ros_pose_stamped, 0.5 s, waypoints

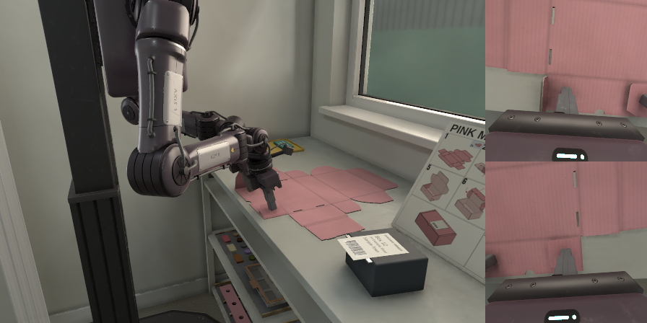R 345 -81 22, 26 1 -97, 4 -100 0, 0. L 339 76 17, 26 1 -97, 4 -100 0, 0. Base. Camera -40 -933 477, 31 89 -32, 94 -34 -3
right_pose: {position: {x: 0.3454, y: -0.0813, z: 0.0217}, orientation: {x: -0.991, y: -0.019, z: -0.132, w: 0.001}}
right_gripper: {position: 0.0000}
left_pose: {position: {x: 0.3394, y: 0.0764, z: 0.0169}, orientation: {x: -0.991, y: -0.021, z: -0.131, w: 0.004}}
left_gripper: {position: 0.0000}
base: {forward: 0.0000, left: 0.0000, turn_left: 0.000}

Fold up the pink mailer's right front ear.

right_pose: {position: {x: 0.3550, y: -0.0879, z: 0.0640}, orientation: {x: -0.991, y: -0.020, z: -0.131, w: 0.002}}
left_pose: {position: {x: 0.3476, y: 0.0839, z: 0.0619}, orientation: {x: -0.991, y: -0.020, z: -0.130, w: 0.004}}
base: {forward: 0.0000, left: 0.0001, turn_left: 0.000}
